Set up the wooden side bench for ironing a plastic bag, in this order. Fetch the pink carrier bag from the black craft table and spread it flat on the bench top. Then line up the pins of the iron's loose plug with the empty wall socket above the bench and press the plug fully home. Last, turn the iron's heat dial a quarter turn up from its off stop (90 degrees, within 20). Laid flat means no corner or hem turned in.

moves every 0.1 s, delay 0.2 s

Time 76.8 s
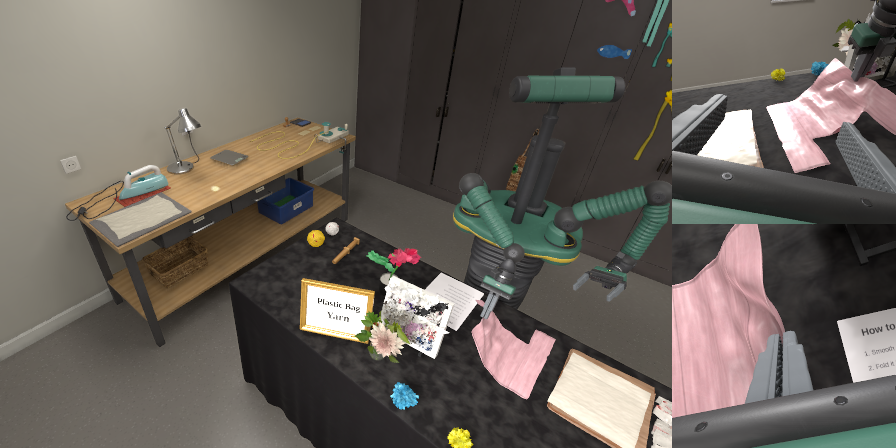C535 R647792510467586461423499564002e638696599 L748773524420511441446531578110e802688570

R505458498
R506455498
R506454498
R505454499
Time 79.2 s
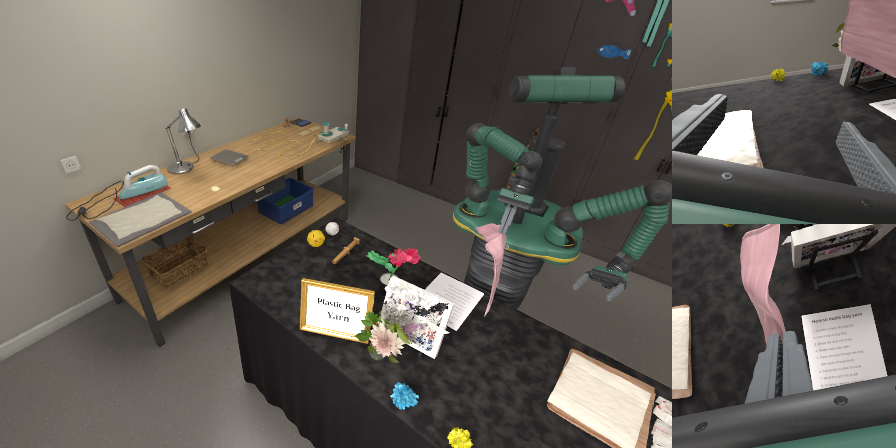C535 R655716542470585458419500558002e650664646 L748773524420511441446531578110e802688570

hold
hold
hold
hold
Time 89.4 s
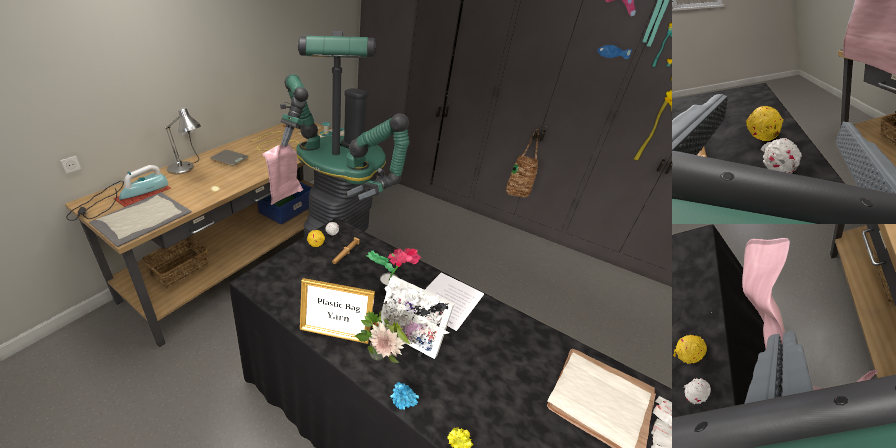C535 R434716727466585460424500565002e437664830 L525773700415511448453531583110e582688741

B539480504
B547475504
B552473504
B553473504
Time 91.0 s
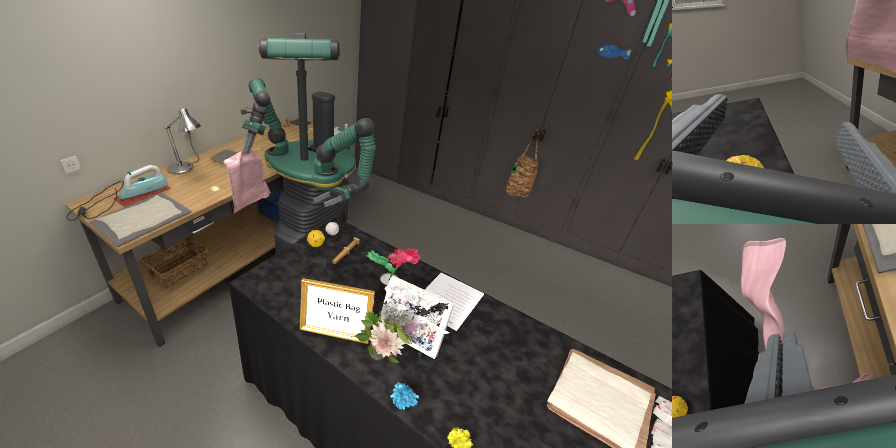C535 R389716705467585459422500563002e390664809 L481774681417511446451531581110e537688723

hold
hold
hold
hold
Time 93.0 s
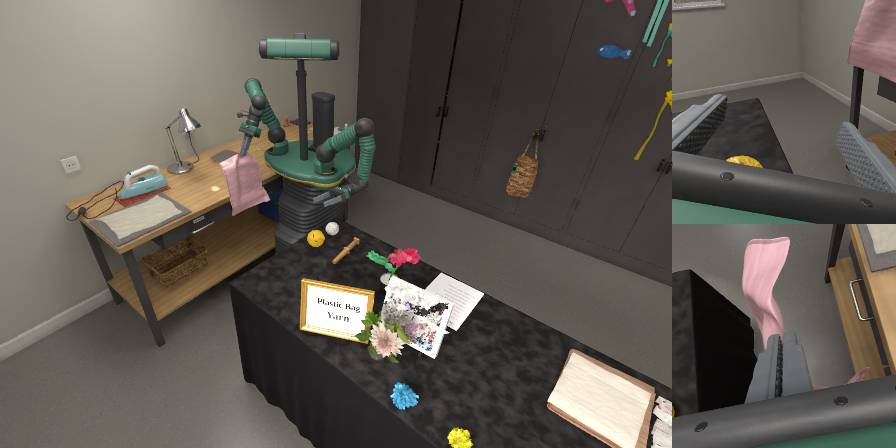C535 R381724712467585459422500563002e381666815 L481773681417511446451531581110e537688723

R472528524e482509521
R471528524501501500500e485509521
R472527524e486510521
R472526523e486512521
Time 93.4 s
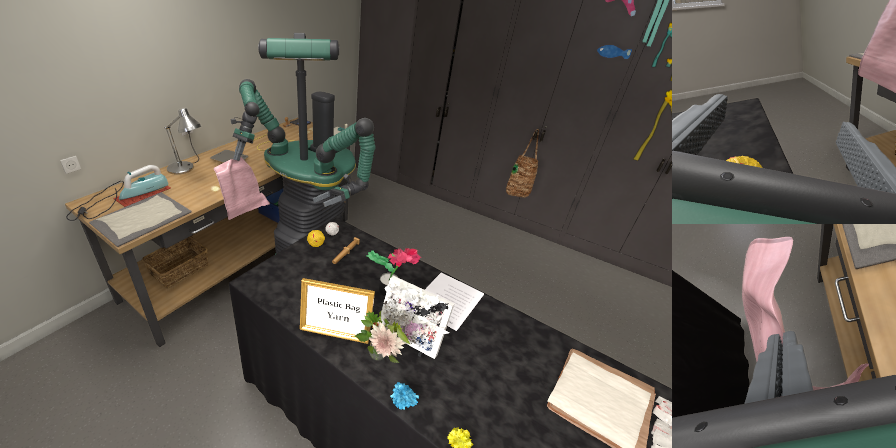C535 R369736721467585459422500563002e373670824 L481773681417511446451531581110e537688723

R472524523e488512522
R473523524e489512522
R473520524e491512523
R473518524e492513523
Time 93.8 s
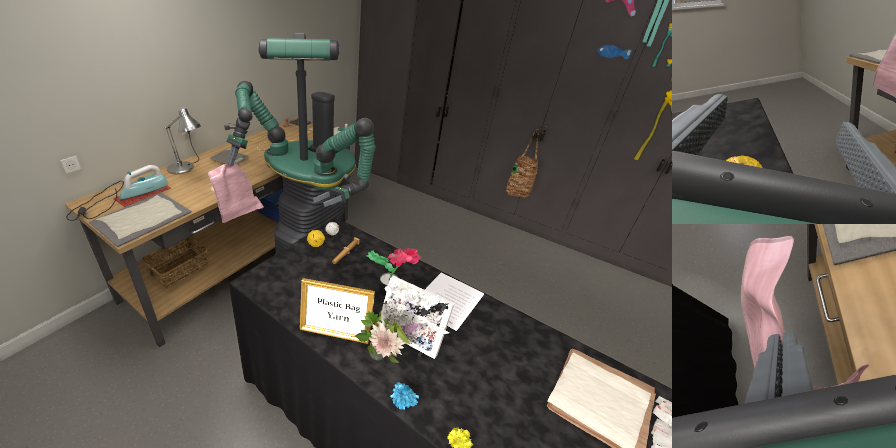C535 R358747730467586460422500563002e367676834 L481773681417511446451531581110e537688723

R473515524e493514524
R474513525e495514524
R475512525e496514524
R475512525e497514523
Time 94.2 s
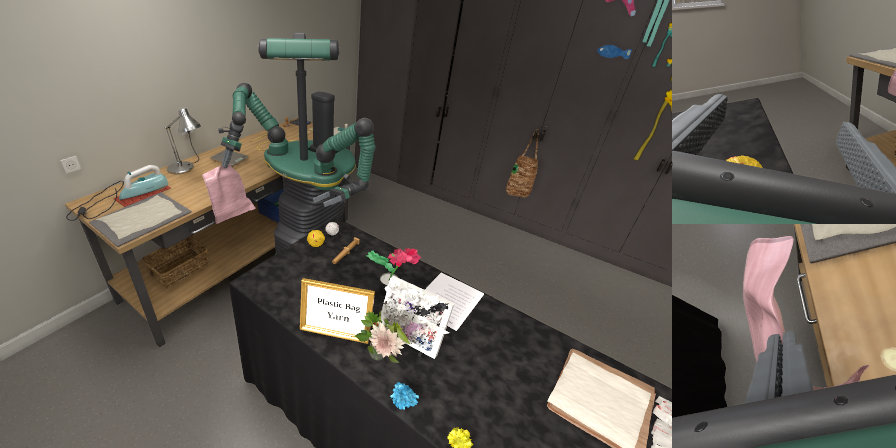C535 R346755740468586460422500563002e364682844 L481773681417511446451531581110e537688723

R475511524e498514522
R475511525e500515522
R474510525e501516522
R475510526e502516521
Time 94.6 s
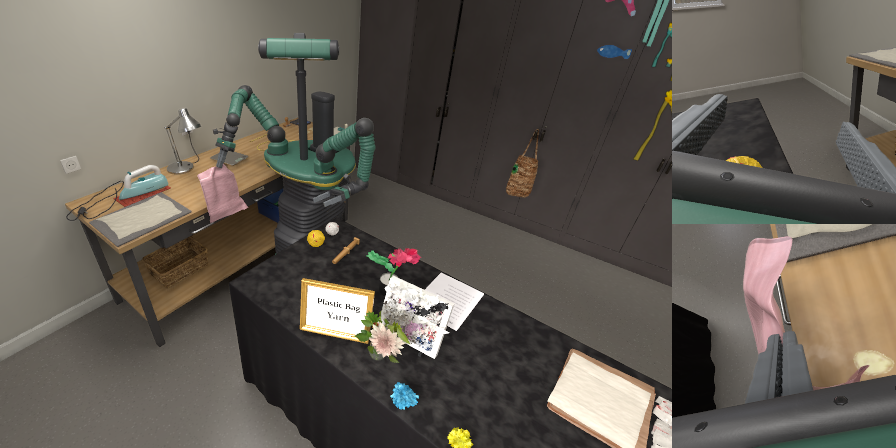C535 R336760750468586460422500563002e363688854 L481773681417511446451531581110e537688723

R475509526
R475509526
R475509526
R476508526
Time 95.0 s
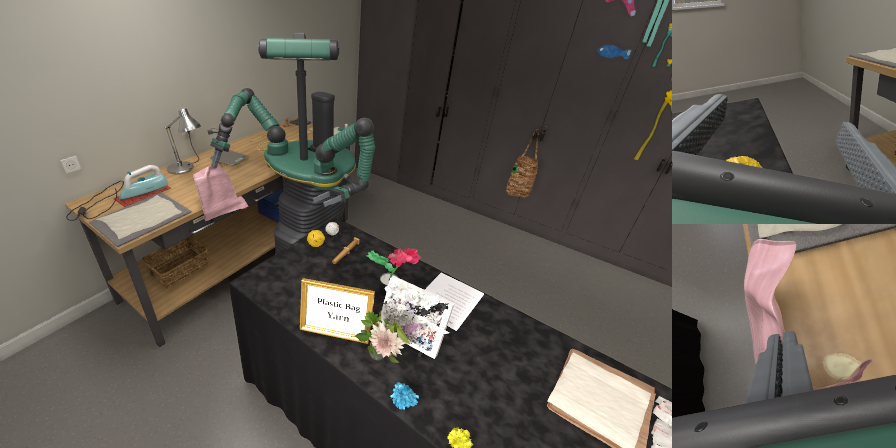C535 R325764760468586460422500563002e364695863 L481773681417511446451531581110e537688723

R478507524
R480507522
R483506519
R487504514
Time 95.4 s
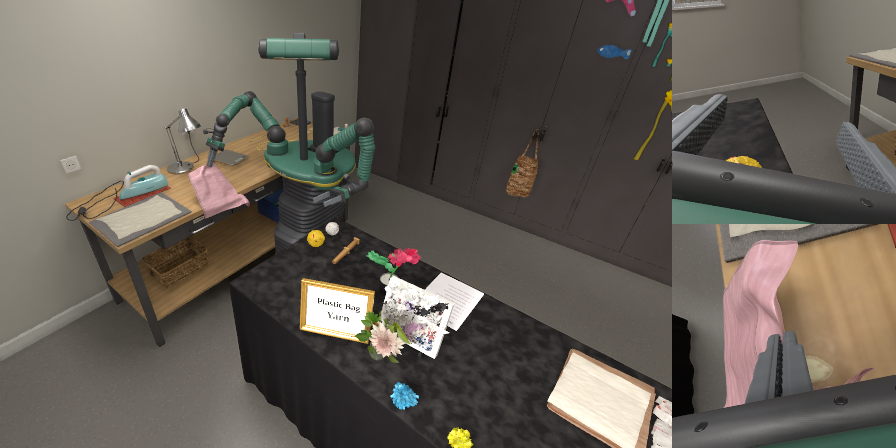C535 R315768770468586460422500563002e365702870 L481773681417511446451531581110e537688723

R491502510
R494501507
hold
hold
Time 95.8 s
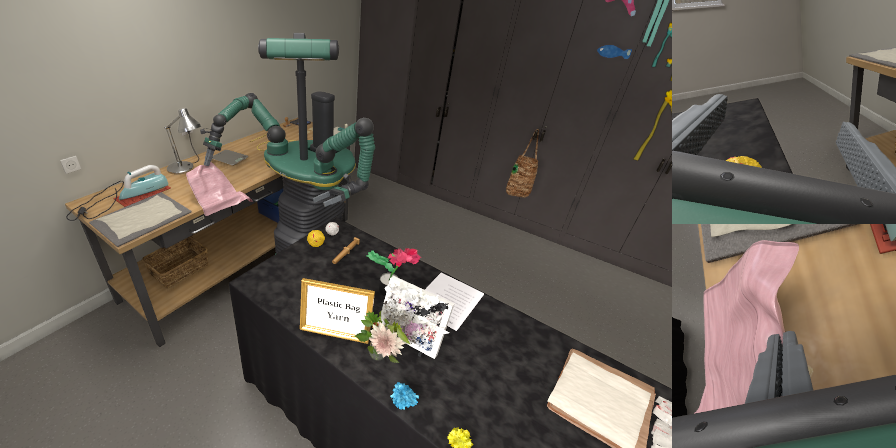C535 R311770775467586460422500563002e366704872 L481773681417511446451531581110e537688723

hold
hold
hold
R501499499
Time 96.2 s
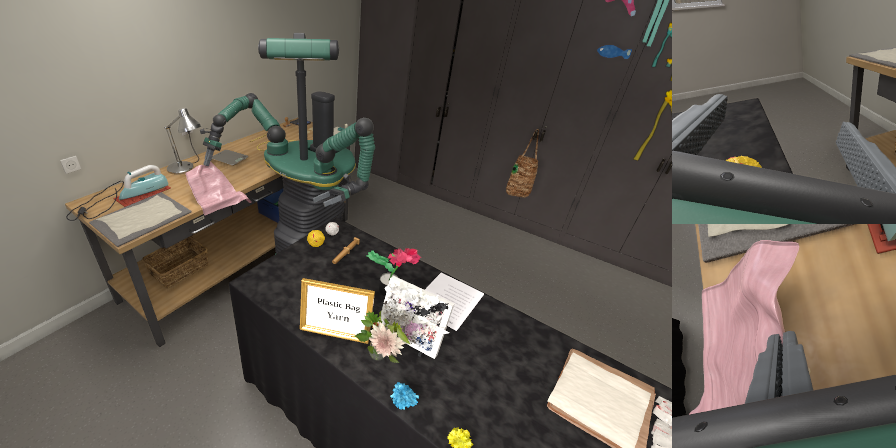C535 R311770775467586460423500563002e366704872 L481773681417511446451531581110e537688723

hold
hold
hold
hold
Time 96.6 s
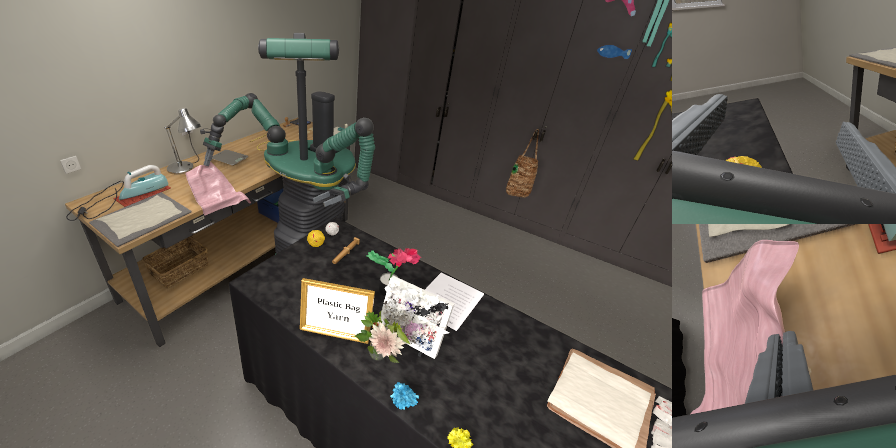C535 R311770774467586460423500563002e366704872 L481773681417511446451531581110e537688723

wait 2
R501499504
R503500508
R505500514
R507501520
R509503526
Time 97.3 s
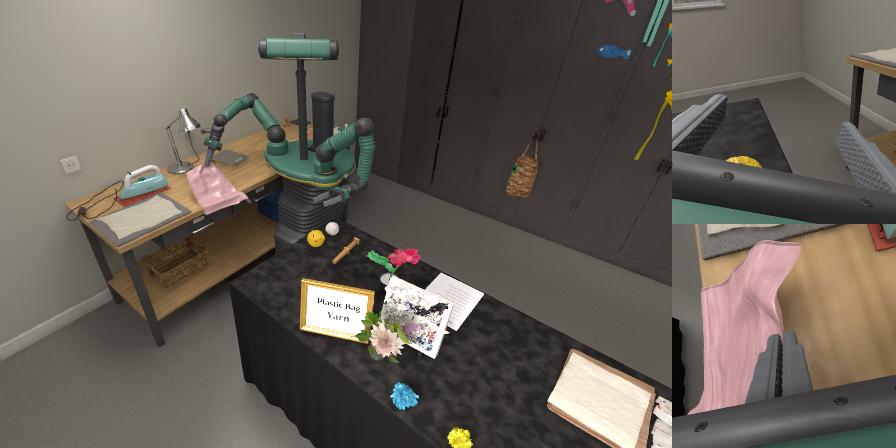C535 R312770777467586460423500563002e369705875 L481773681417511446451531581110e537688723

R509504529
R505507528
R499510525
R493515522499500500500
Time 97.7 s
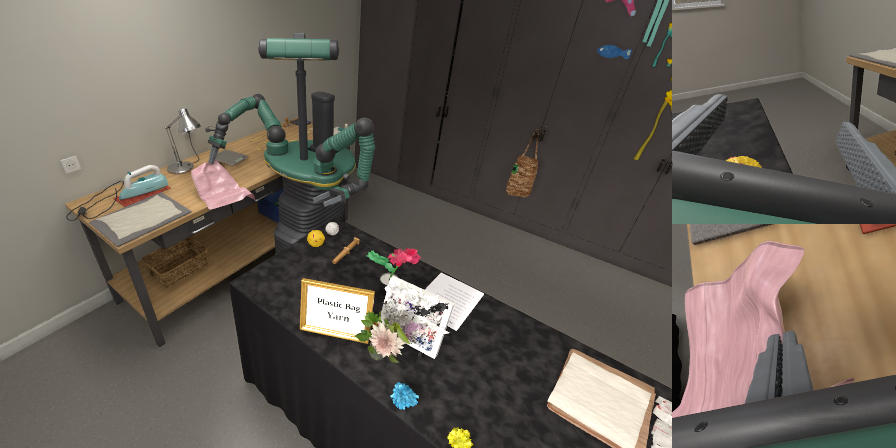C535 R315772789467585460422500563002e378709883 L481773681417511446451531581110e537688723

R488518520499500501500
R484520517499500502500
R482519514499501501500
R480519511499501501500
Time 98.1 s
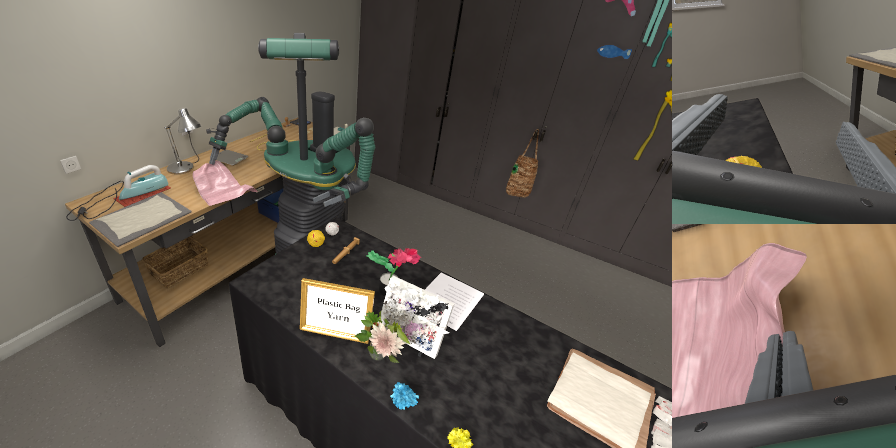C535 R310780797466584458422500563002e381716887 L481773681417511446451531581110e537688723

R478518508
R477517506499500502500
R477516505
R477516505499500501500
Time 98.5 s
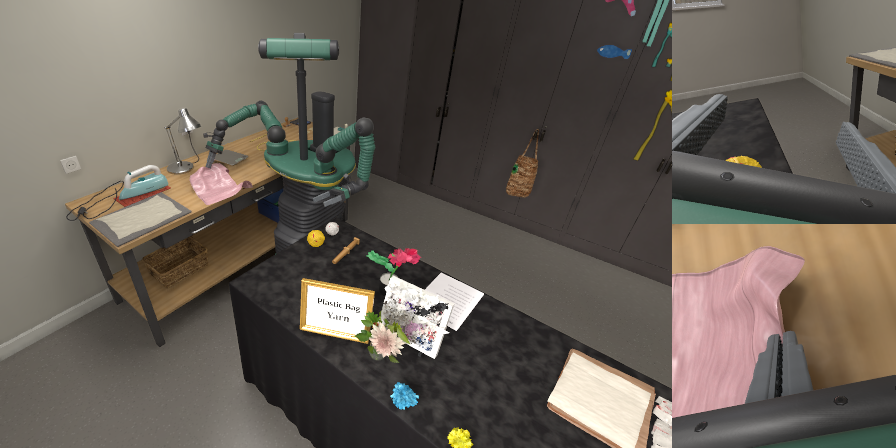C535 R301788801465583457422500563002e377723887 L481773681417511446451531581110e537688723

R477516504499500501500
R476515504
R477514503500501501500
R478512502
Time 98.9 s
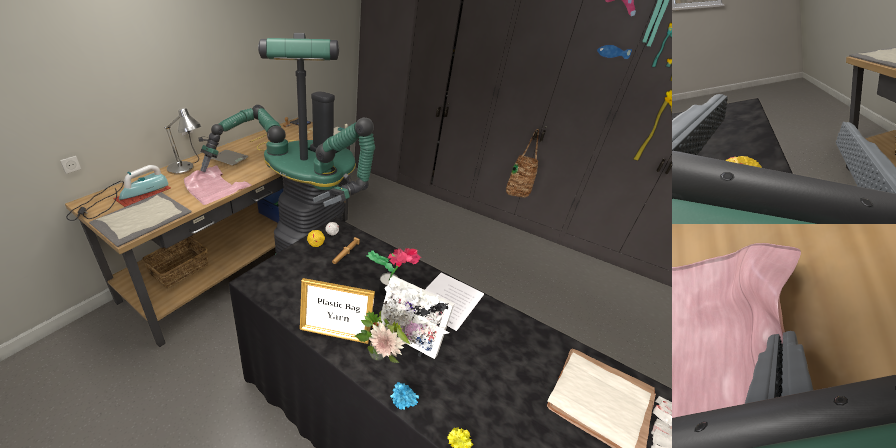C535 R291795802465582456422501563002e372729885 L481773681417511446451531581110e537688723

R478511502
R478511502
R479511501e487514492
R481510501
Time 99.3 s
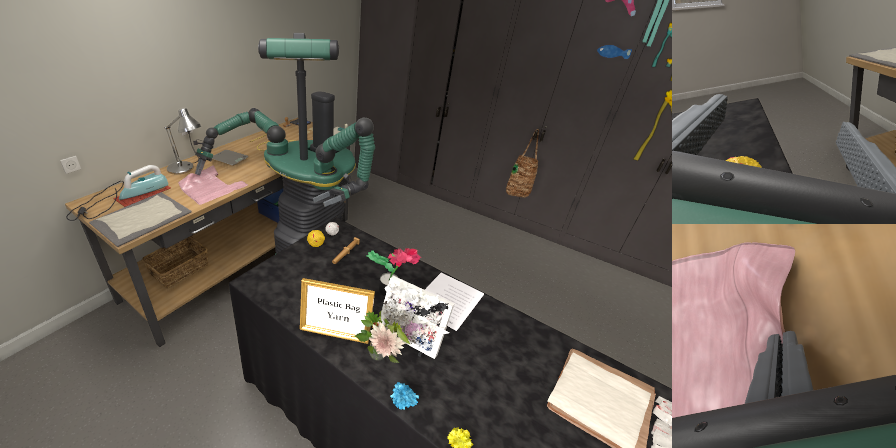C535 R282801803464582456423500563002e366733882 L481773681417511446451531581110e537688723

R483508501
R488505501
R493502501
R497500500
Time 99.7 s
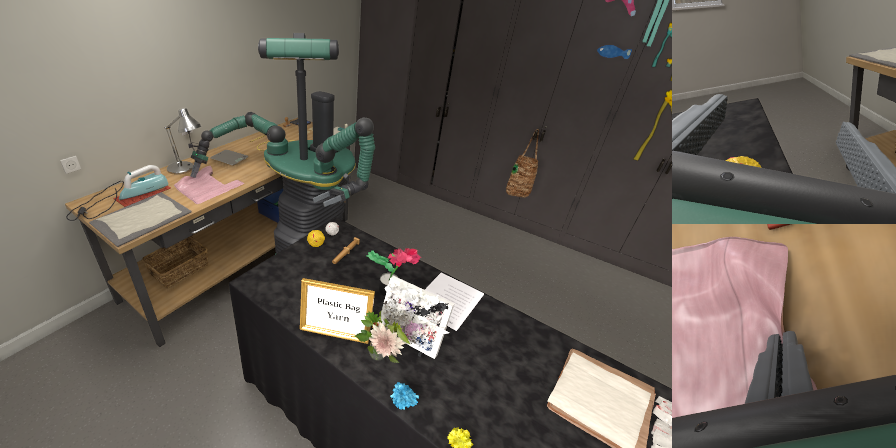C535 R274805803464582456423500563002e361738879 L481773681417511446451531581110e537688723

hold
hold
hold
R501500500500500500520
hold
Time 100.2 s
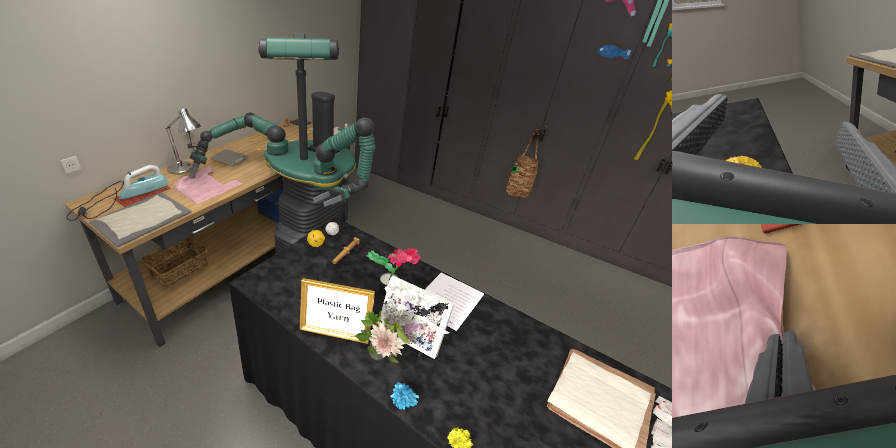C535 R274805803464582456423500563002e361738878 L481773681417511446451531581110e537688723

hold
hold
R500498500500500500510
R501496501
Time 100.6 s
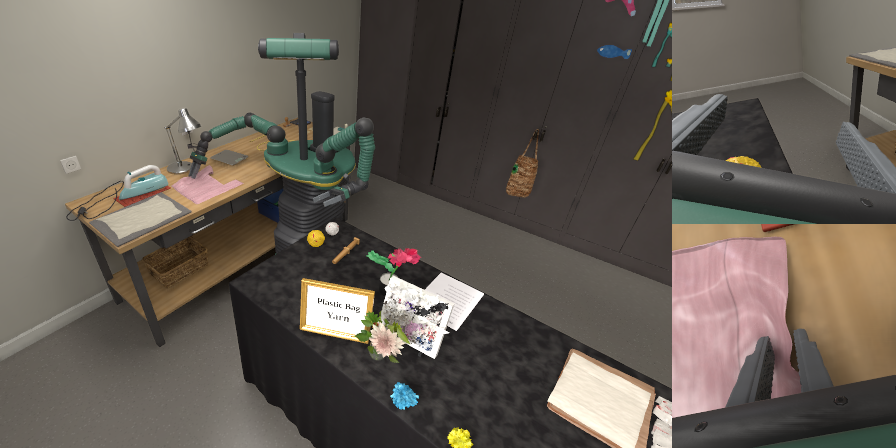C535 R274806803464582456423500563022e361738878 L481773681417511446451531581110e537688723

R502493501500500500509
R503488502
R505483503500500500504
R511479504
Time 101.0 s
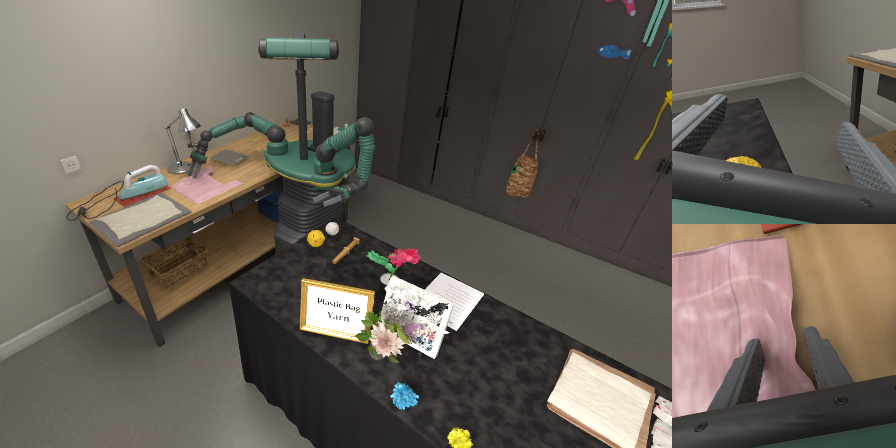C535 R274803804464582456423500563042e362737879 L481773681417511446451531581110e537688723

R518477504501500499504
R529477502502500498500
R539479501503500497500
R545480499504499496500
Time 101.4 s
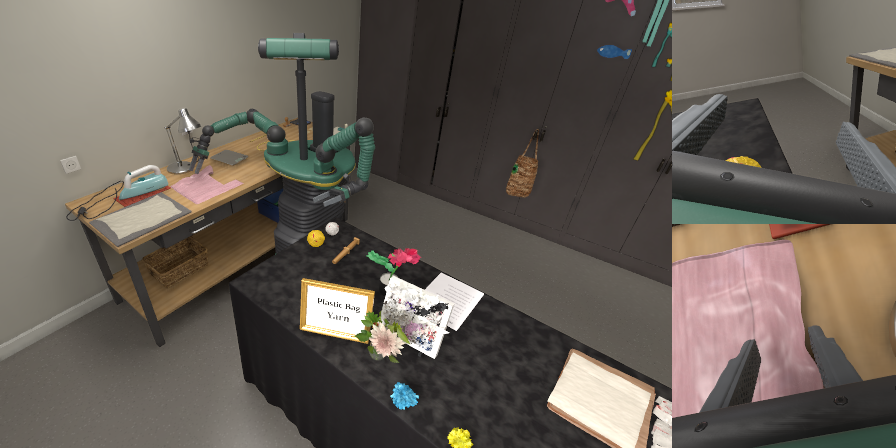C535 R281795805465583457423500564050e367730882 L481773681417511445451531581110e537688723

R548481498505499495500
R548480494505499495500e517477503
R546479489505500494503
R541479486505500494500
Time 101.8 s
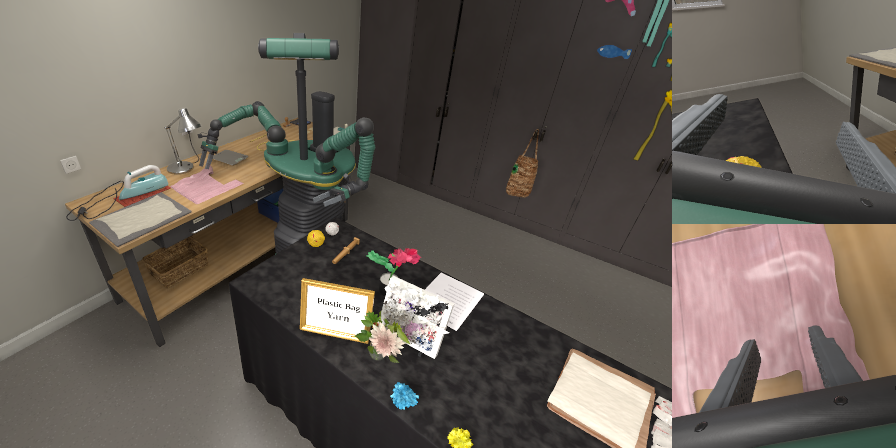C535 R300787804469588463423499563050e376719885 L481773681417511445451531581110e537688723

R534480485505499495500
R524485486504499496500
R515489490503499497500
R508494495
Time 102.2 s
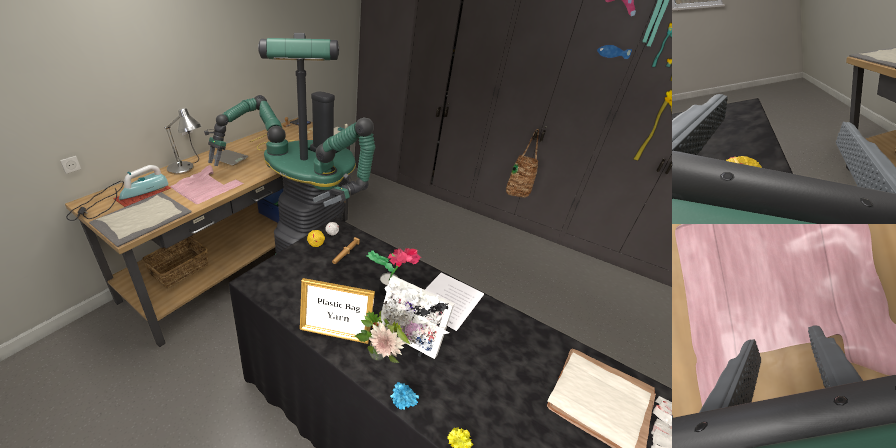C535 R315779799475592470423500563050e378709883 L481773681417511445451531581110e537688723

R503497498500500499500
hold
hold
hold
hold
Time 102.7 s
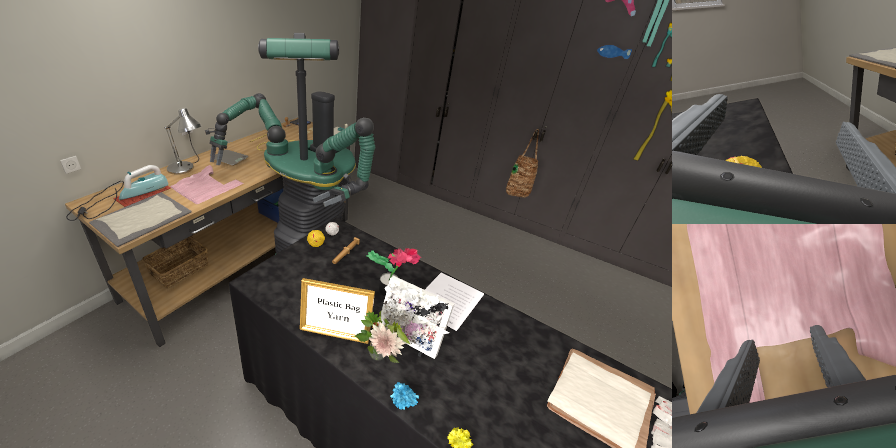C535 R317778798476593471423500563053e377707881 L481773681417511446451531581110e537688723

R499501505
R497503511
R494506520
R491508527
R487511534
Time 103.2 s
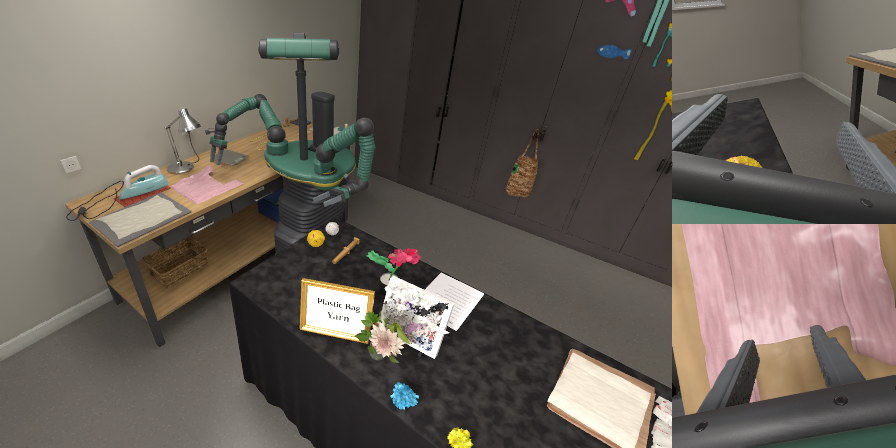C535 R315780802476593470422500563053e379710883 L481773681417511446451531581110e537688723

R483514537
R479515537500500501500
R476515534499500501500
R476514530
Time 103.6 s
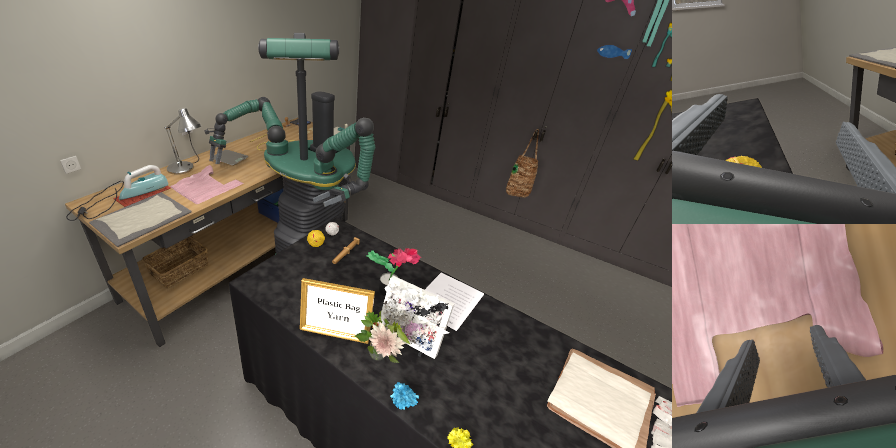C535 R308785816476592470422501563053e383717888 L481773681417511446451531581110e537688723

R478512524499500501500
R484508517500500502500
R490505511
R496501505500501501500
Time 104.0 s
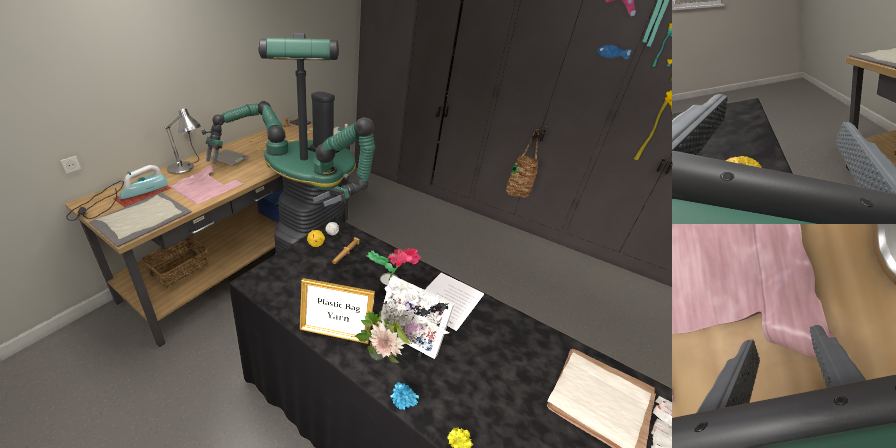C535 R299791827475592468422501563053e382723889 L481773682417511446451531581110e537688723

R499499501
hold
hold
R501499499502501501497
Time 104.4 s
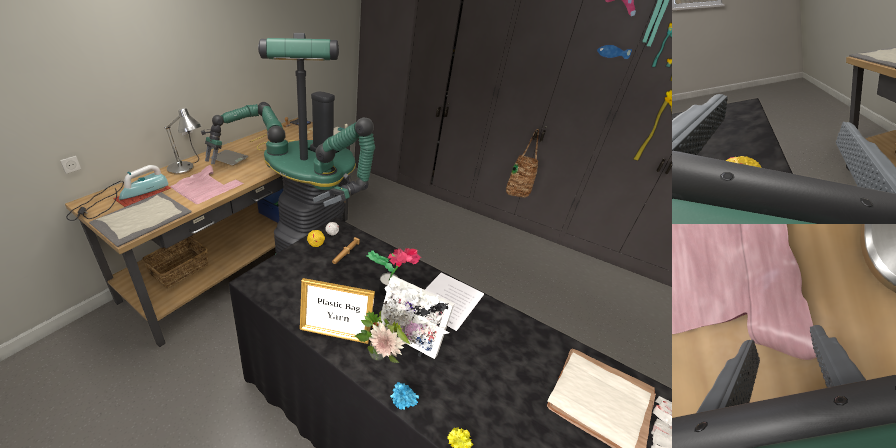C535 R298792828475591468423500563053e383724889 L481773682417511446451531581110e537688723

R501499497504501502496
R502500495508502504500
R503500493511504505500e495481493
R504501491514505506500
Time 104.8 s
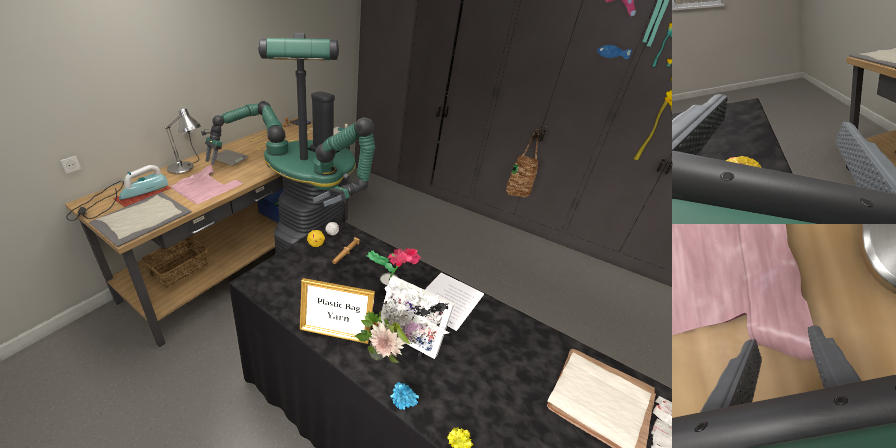C535 R298792827471592474424494564049e382720888 L481773682417511445451531581110e537688723

R504501490516505507496
R505501490517506508500
R505501490517506508500
R505500490516506508500
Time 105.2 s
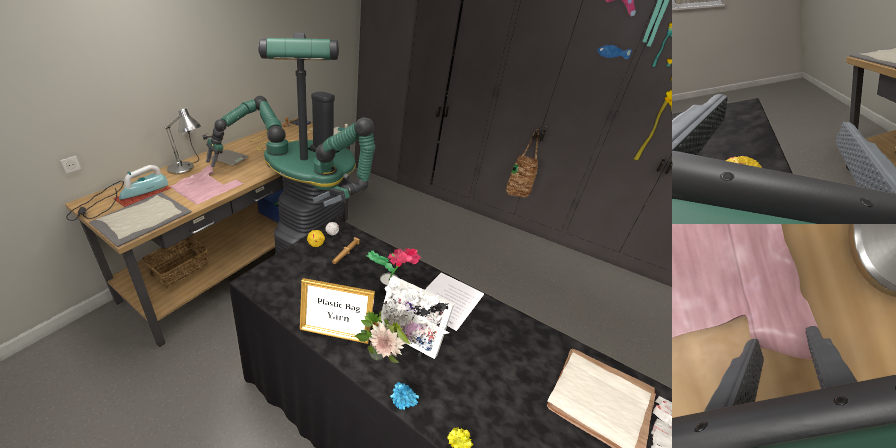C535 R300793823461592497430472566045e376709882 L481773682417511445451531581110e537688723

R505500490516506507497e468487469
R505500491517506507500e464492465
R504501491517506508500
R504503491517506508500
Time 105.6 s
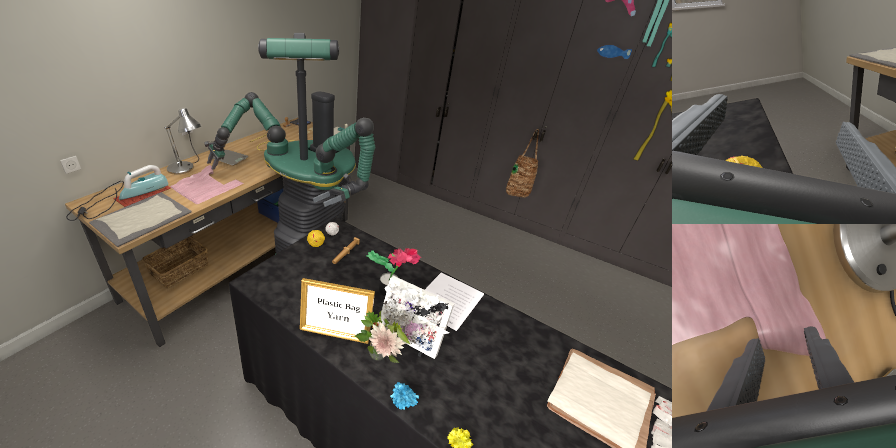C535 R302794819451585522440449562042e364702869 L481773681417511445451531581110e537688723

R504505491517506508500
R503509492517506508500
R503512493516506507500
R503513494515505507500
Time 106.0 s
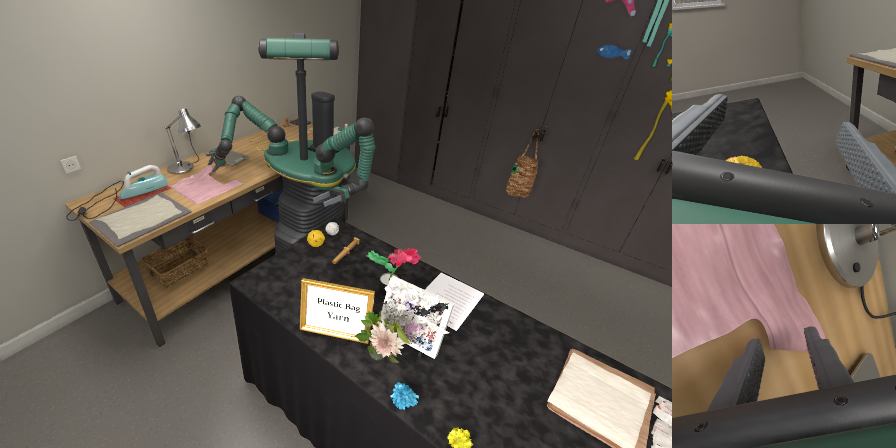C535 R303796816444570545453429552042e347705849 L481773681417511445451531581110e537688723

R503512495513504506500
R502508496510503504500e487512465
R501504498506502503500e494503473
R501501499
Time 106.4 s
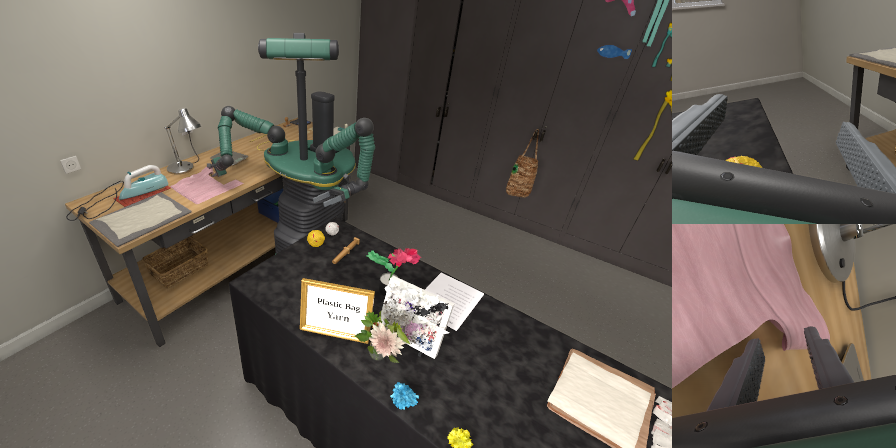C535 R304801813442555560462416540042e338713831 L481773681417511445451531581110e537688723

hold
R501499501
hold
hold
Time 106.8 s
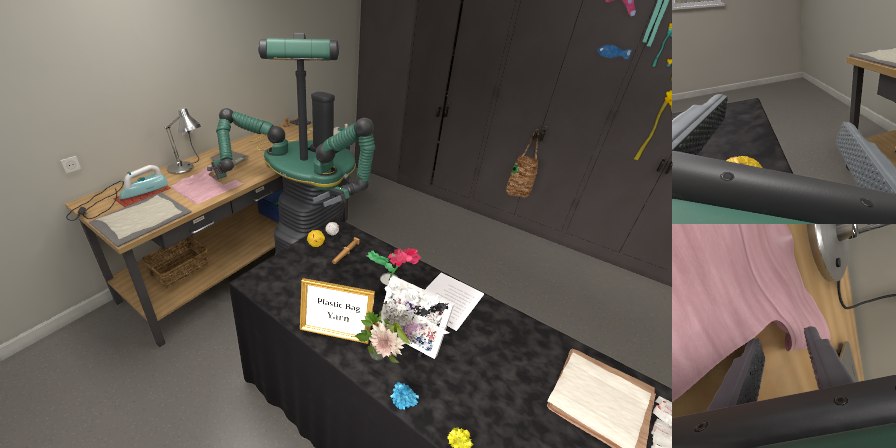C535 R304802813442553562464415538042e338713828 L481773681417511446451531581110e537688723

hold
hold
R500499502
hold
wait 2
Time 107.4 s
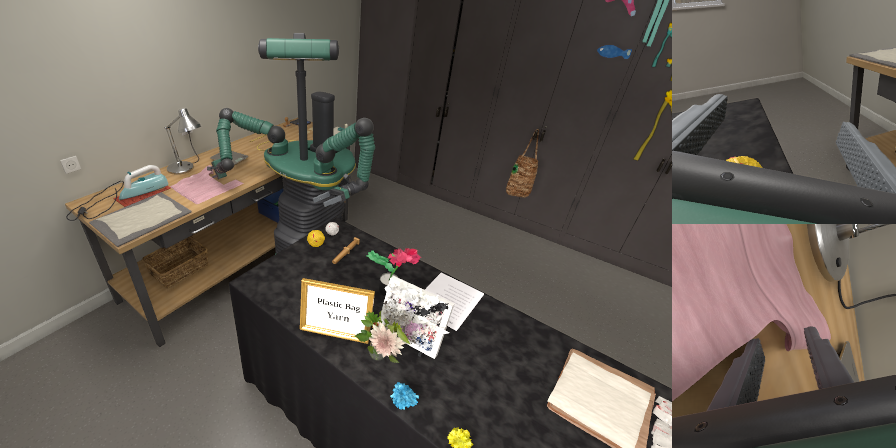C535 R304802813442553562464415538042e338713828 L481773681417511446451531581110e537688723

R498499503
R495498505e502493497
R491497508500501500500e504487495
R489496509
R489497510
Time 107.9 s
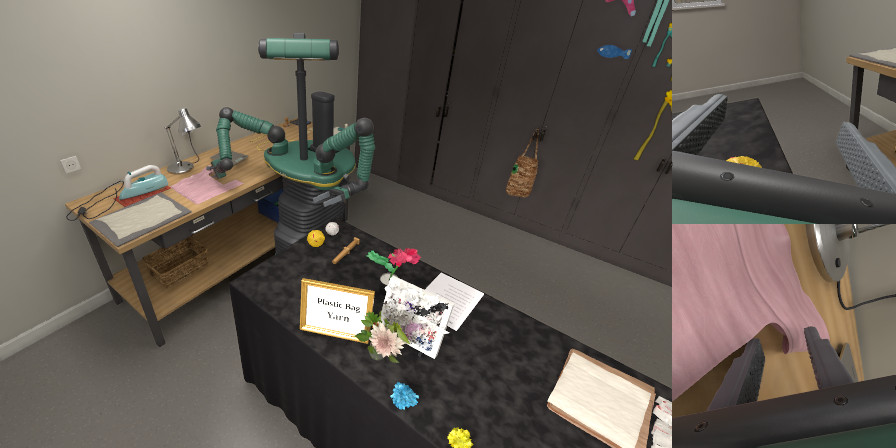C535 R302802815442553562464415538042e338711827 L481773681417511446451531581110e537688723

R490498512
R490499513
R490498512500499500490
R493495510
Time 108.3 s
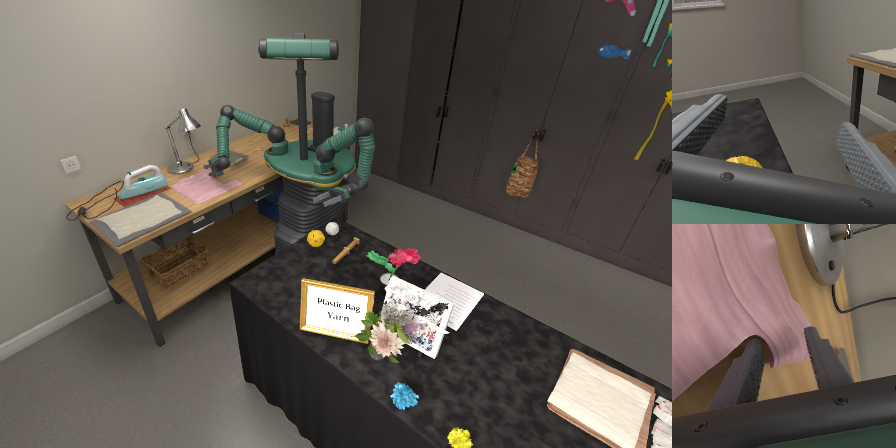C535 R297801819443553563464415539042e340709830 L481773681417511446451531581110e537688723

R497493508500500500489
R500490505
R501489504500500500492
R501488504
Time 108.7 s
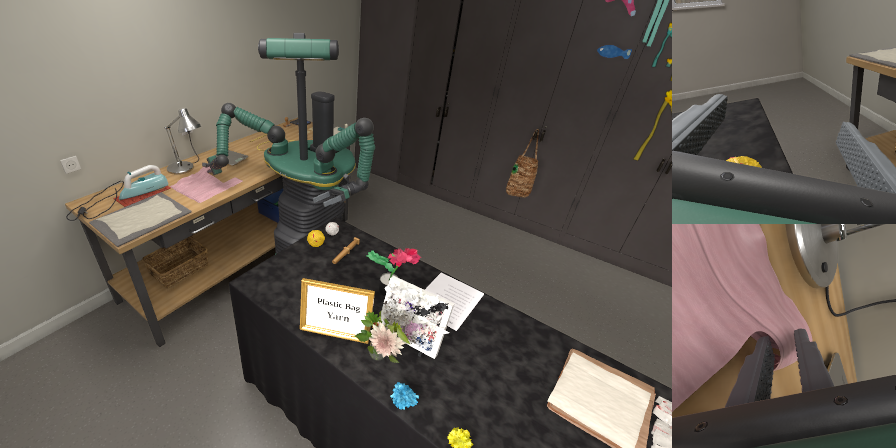C535 R295799822442553563464415538023e341706833 L481773681417511446451531581110e537688723

R501489504
R501490504
R501492503
hold
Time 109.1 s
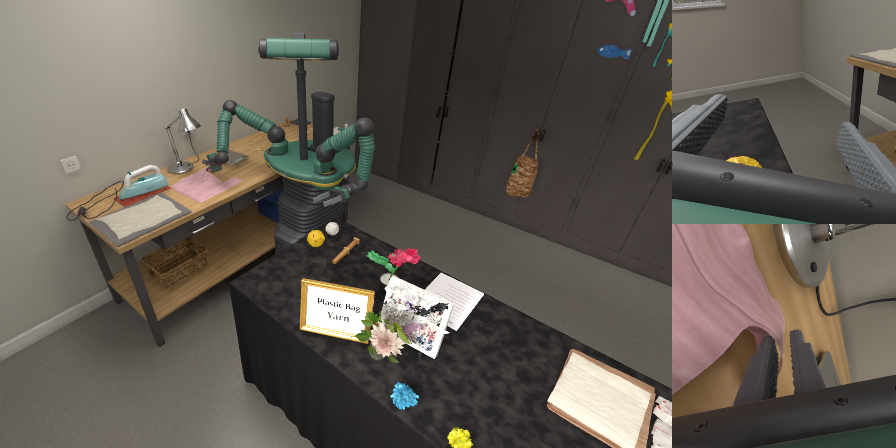C535 R295795824442553562464415538015e344702834 L481773681417511446451531581110e537688723

hold
hold
hold
hold
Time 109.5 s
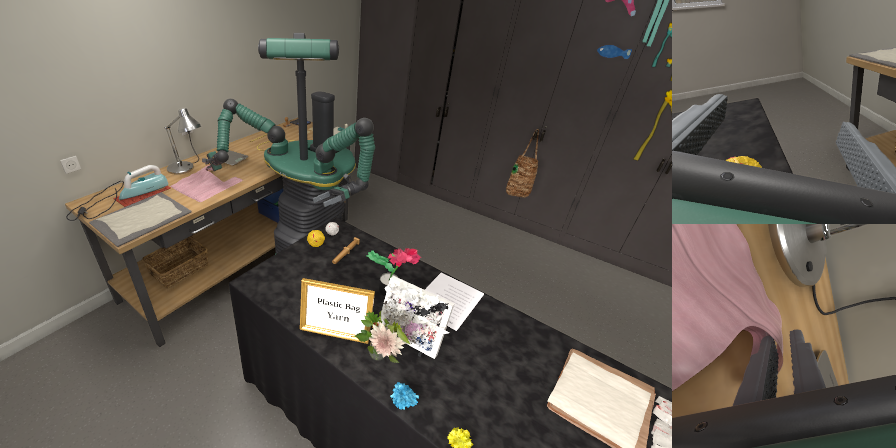C535 R296794824442553563464415538015e344701834 L481773681417511446451531581110e537688723

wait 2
R503499503
R505499506
R507499510
R509500512
R510501513
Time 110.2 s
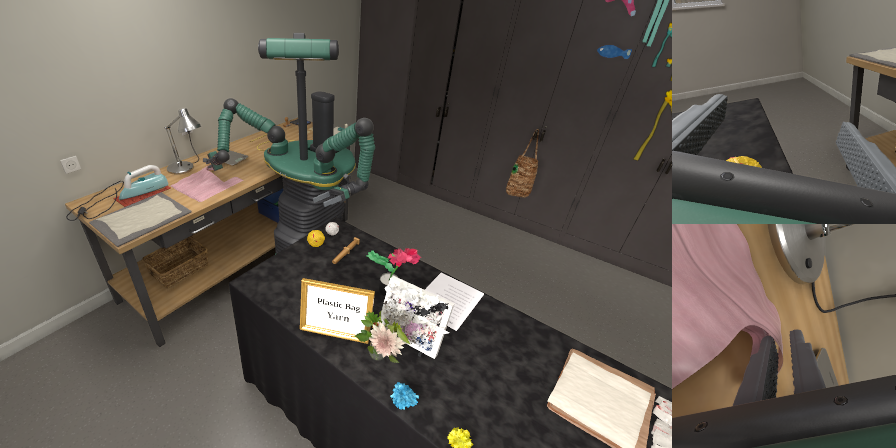C535 R297794826442553562464415538015e345701835 L481773681417511446451531581110e537688723

R510501513e504499510
R509502512e503501510
R509504512
R509507511
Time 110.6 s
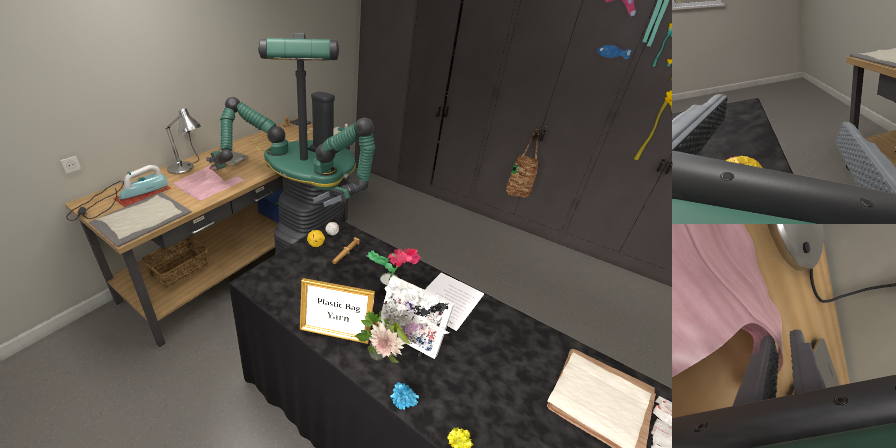C535 R301795831442553562464415538015e346700839 L481773681417511446451531581110e537688723

R508508510
R508508510
R508507510
R507506508
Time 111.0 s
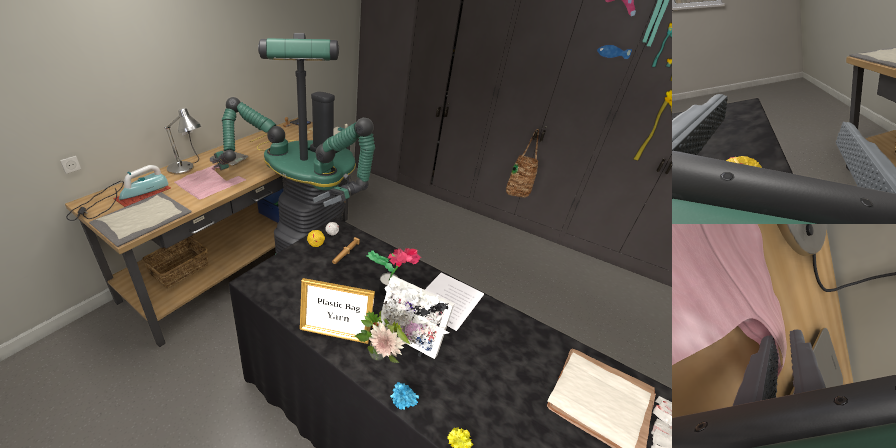C535 R304799835442553563464415538015e346702841 L481773681417511446451531581110e537688723

R505504506
R503502503
hold
hold
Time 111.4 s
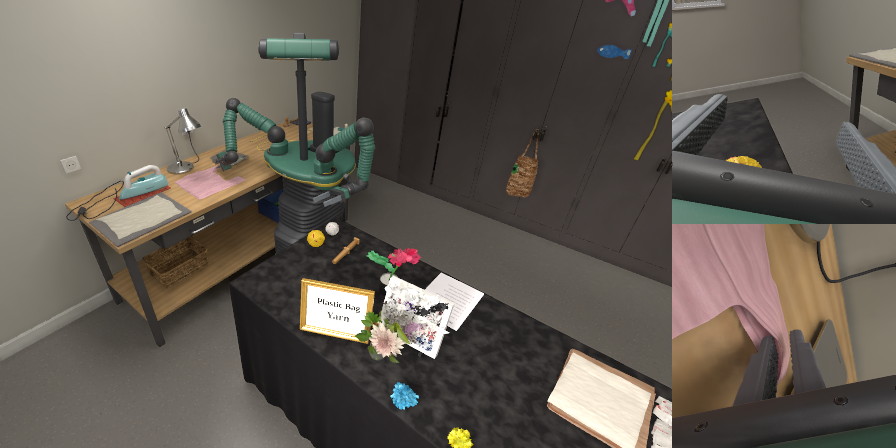C535 R306801838442553563464415538015e346703842 L481773681417511446451531581110e537688723

hold
R502500500
R503501500
R506503498
R509504495
R511503492
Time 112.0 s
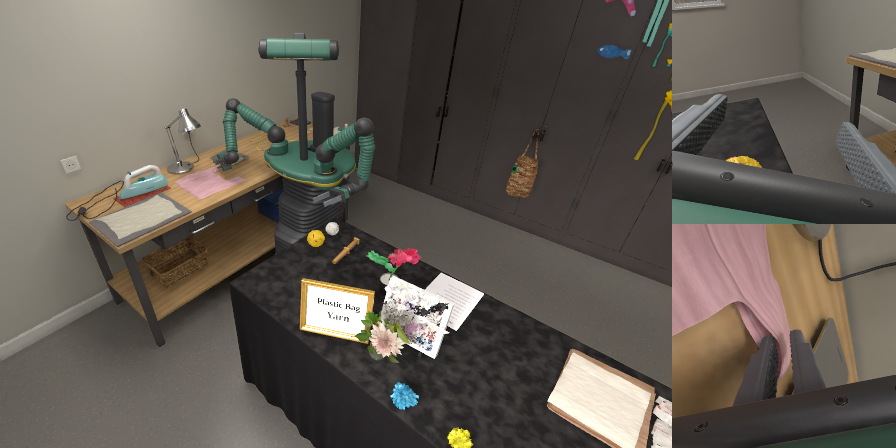C535 R307801837442553563464415538015e345704842 L481773681417511446451531581110e537688723

R512501490500500500504
R513498488
R512496485499500500508e496503493
R510491479498498499500e499497492
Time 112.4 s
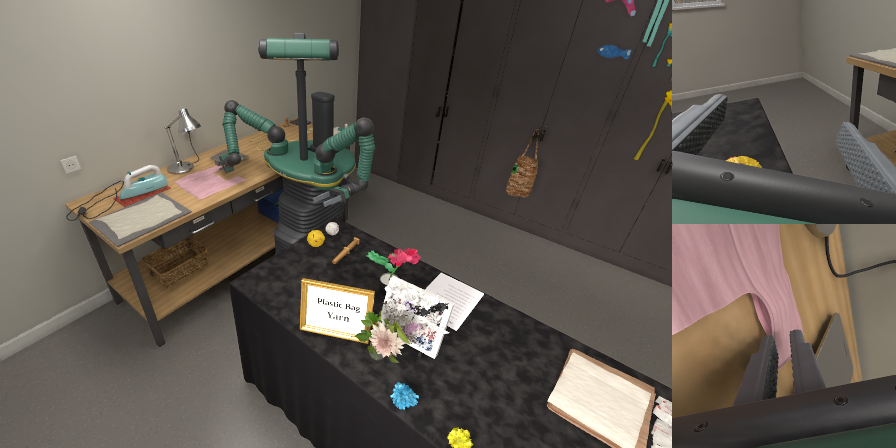C535 R312803834442553562464415538019e343706838 L481773681417511446451531581110e537688723

R508485472498497498507e501491490
R506480466498496497500e503486488
R504477463497495496507
R503476462497494496500
